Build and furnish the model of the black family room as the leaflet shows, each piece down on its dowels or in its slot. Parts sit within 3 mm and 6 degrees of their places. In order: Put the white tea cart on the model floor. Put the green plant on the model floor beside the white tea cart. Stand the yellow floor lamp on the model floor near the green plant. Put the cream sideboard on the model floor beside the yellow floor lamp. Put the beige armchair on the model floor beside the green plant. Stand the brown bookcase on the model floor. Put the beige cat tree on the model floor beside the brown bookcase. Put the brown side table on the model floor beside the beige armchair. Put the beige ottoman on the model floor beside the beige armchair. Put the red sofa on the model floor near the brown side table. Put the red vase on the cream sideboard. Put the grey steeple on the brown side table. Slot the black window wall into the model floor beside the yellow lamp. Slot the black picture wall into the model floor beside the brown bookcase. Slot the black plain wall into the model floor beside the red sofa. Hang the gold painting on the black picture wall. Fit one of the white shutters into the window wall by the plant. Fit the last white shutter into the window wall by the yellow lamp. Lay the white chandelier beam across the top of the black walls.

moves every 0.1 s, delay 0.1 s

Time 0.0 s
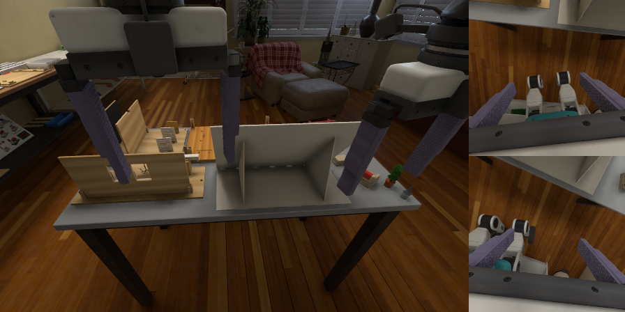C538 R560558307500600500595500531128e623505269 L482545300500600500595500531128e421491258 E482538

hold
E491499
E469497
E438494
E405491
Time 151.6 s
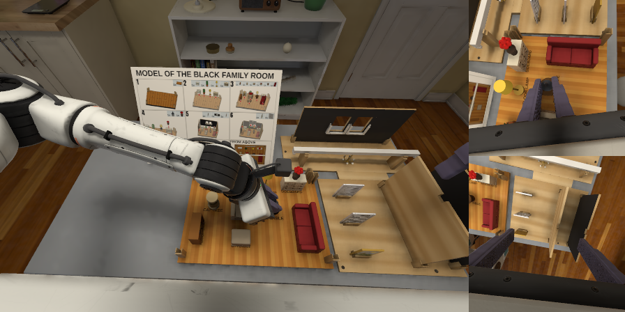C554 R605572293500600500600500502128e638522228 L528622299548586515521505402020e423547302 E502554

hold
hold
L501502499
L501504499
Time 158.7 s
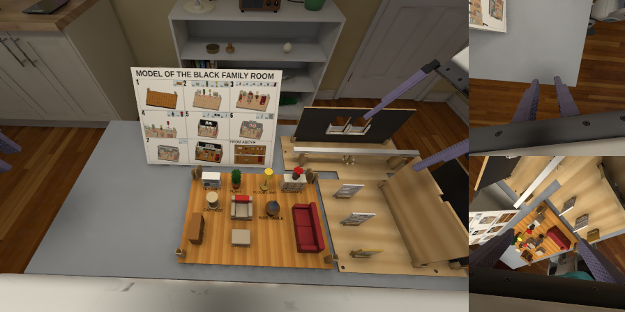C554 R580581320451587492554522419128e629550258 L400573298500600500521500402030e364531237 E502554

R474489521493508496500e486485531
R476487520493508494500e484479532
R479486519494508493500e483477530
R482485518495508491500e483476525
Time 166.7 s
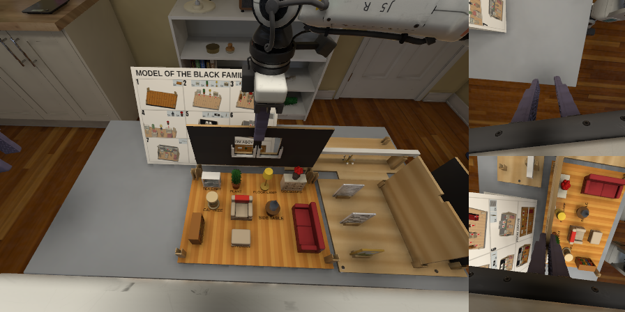C554 R515589327500600500497500400006e583518296 L400572298500600500521500402030e364531237 E502554

hold
hold
R501502499
R501506499500499500500e500499500
R501509500
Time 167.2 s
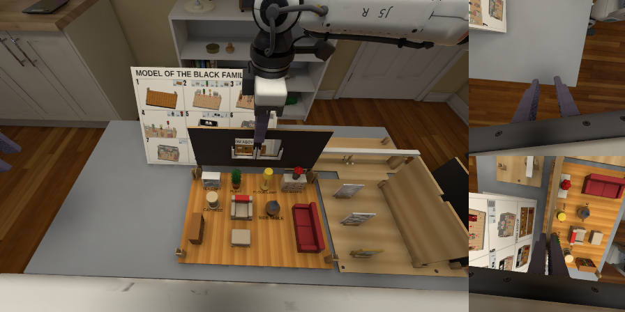C554 R515591327500600500497500400006e584518296 L400572298500600500521500402030e364531237 E502554

R500510500
R501514499
R500517500
R500519500
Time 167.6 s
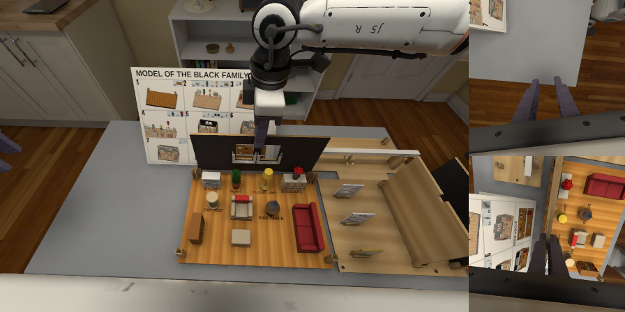C554 R515596327500600500497500400006e584520297 L400573298500600500521500402030e364531237 E502554

R500518500
R500514500
R500509500
R500504500
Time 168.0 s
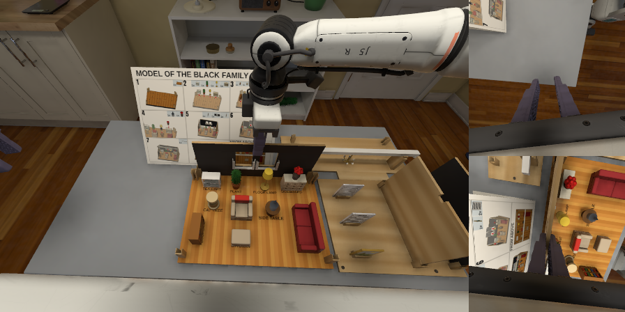C554 R515604327500600500497500400006e584524297 L400573298500600500521500402030e364531237 E502554

hold
hold
R500500500500500500514
hold
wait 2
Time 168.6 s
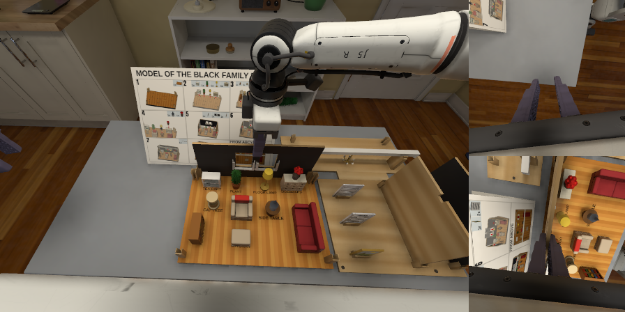C554 R515604327500600500497500400009e584525298 L400573298500600500521500402030e364531237 E502554

hold
hold
R500498500
R500488500
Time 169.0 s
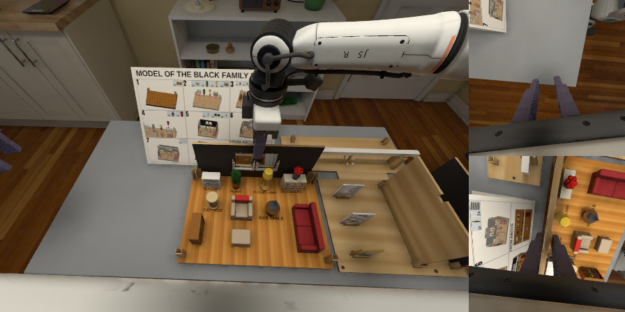C554 R515604327500600500498500400020e584525298 L400573298500600500521500402030e364531237 E502554

R500476500
R500469500
R500470500
R500474500
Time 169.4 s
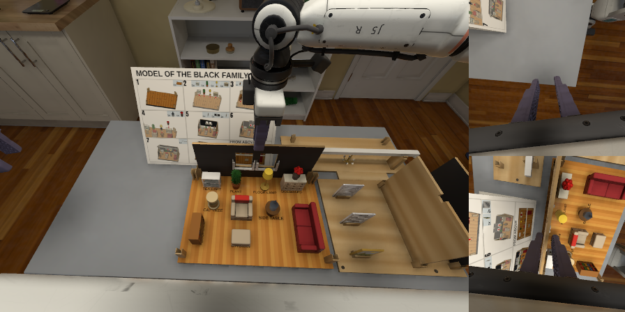C554 R515594327500600500498500400020e584521297 L400573298500600500521500402030e364531237 E502554

R500481500
R500490500
hold
hold
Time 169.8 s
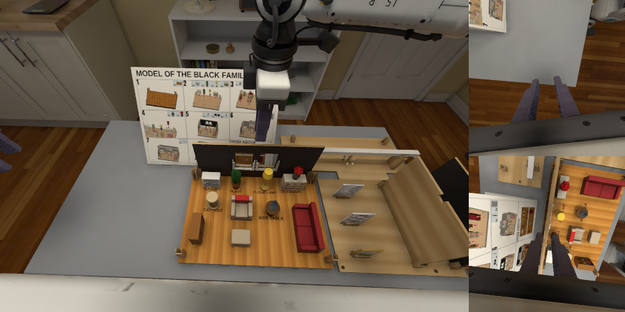C554 R515587327500600500497500400020e584517296 L400573298500600500521500402030e364531237 E502554

B499500500
B491500500
B476500500
B461500500
B453500499
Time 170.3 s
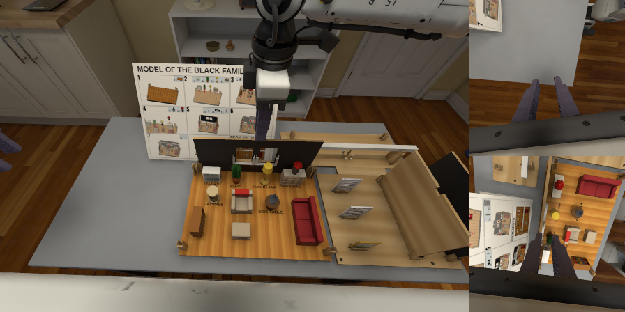C555 R515587327500600499497499400020e584517297 L400573298500600500521500402030e364530239 E502554

B453500499
R500500501 B462500500
B477500500
hold
